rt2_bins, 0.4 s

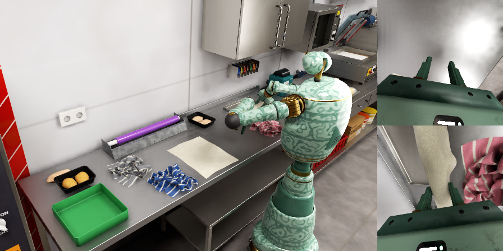R 472 -115 132, 48 0 -88, -88 1 -48, 40. L 373 214 83, 17 -1 -99, -99 0 -17, 41. Base. Camera -732 1691 1105, 64 -59 -48, -67 -75 3

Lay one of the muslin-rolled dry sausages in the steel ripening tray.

0 154 102 125 127 127 130 170 128 128 128 128 128 128 159 128 128 128
